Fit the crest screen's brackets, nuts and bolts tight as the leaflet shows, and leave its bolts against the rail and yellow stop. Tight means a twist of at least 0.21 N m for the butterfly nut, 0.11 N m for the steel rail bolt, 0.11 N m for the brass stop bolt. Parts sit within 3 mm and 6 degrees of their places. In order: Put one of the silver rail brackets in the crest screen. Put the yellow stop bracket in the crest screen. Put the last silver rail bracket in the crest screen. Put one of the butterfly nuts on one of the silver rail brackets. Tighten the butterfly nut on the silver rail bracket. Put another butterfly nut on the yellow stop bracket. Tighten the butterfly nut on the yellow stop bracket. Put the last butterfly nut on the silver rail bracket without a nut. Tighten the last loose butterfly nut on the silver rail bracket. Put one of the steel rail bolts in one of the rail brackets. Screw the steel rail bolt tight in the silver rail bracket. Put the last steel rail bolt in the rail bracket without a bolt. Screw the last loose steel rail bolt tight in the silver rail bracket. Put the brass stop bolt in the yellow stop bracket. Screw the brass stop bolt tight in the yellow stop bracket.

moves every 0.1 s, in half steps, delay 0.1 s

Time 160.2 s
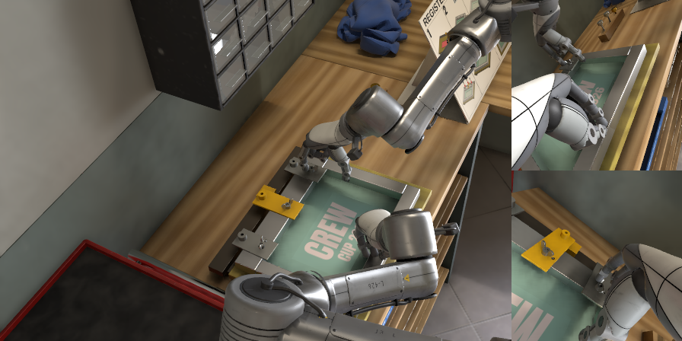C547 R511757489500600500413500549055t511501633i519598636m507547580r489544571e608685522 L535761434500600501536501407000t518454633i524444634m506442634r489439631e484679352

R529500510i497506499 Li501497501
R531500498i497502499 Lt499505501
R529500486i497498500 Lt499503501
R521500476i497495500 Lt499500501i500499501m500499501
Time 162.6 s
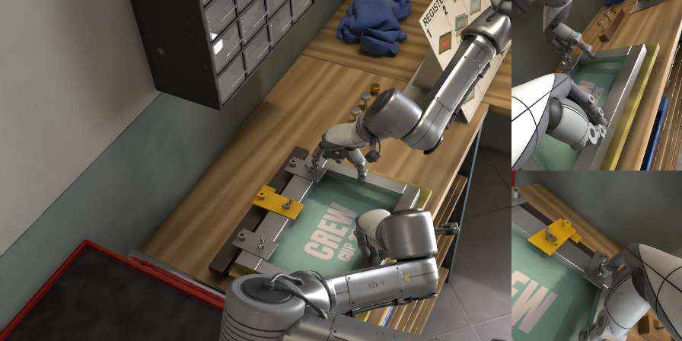C547 R518757485500600500414500550058t511501633i513603635m507547580r489544571e610685523 L535761434500600501536501407000t518454633i524444634m506442634r489439631e484679352

R471502485
R469498499i503499501 Lt499502501i501498501m500499501
R471498512i502503500 Lt499500500i500499500
R481500521i502505500 Lt499499500
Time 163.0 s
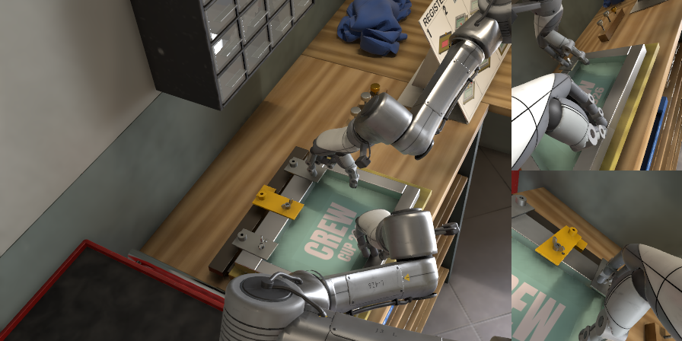C547 R512758484500600500413500550053t511501633i516593636m507547580r489544571e605687522 L535761434500600501536501407000t518455633i524443634m506442634r489439631e484679352

R492500527i501508499
R503500530i500510499 Lt500497499i500501500m501500500
R513500528i499510498 Lt500495499i500502500m500501500
R522500520i498509498 Lt500495499
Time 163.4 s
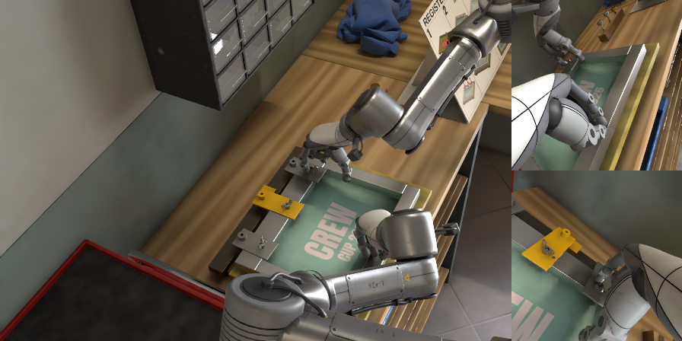C547 R511758489500600500413500549055t511501633i519597636m507547580r489544571e608686522 L535761434500600501536501407000t518454632i524443634m506442634r489439631e484679352

R529500510i498506498 Lt500495499
R530500497i497502499 Lt500498499i500501500
R526500486i497499500 Lt499500500i500500501m500499500
R516500488i497495501e503492500 Lt499501500i500499500
